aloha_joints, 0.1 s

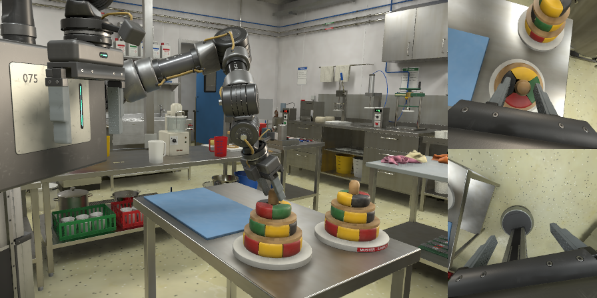R joints 133 30 -91 136 -75 40 -159, 347 -172 382, 0 0 -100, 0 -100 0, 110. L joints 114 25 -134 114 -72 -15 45, 543 334 171, 32 38 -87, 77 -64 0, 48. Torso joints 795. Base. Camera 680 -618 439, -28 95 -15, 96 29 2
[1.987, 0.436, -2.343, 1.992, -1.258, -0.256, 0.781, 0.44, 2.326, 0.521, -1.594, 2.367, -1.306, 0.702, -2.776, 1.00, 0.795, 0.000, 0.000, 0.000]

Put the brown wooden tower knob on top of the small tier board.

[1.987, 0.435, -2.342, 1.992, -1.259, -0.255, 0.783, 0.49, 2.326, 0.522, -1.594, 2.368, -1.306, 0.703, -2.776, 1.00, 0.795, 0.000, 0.000, 0.000]
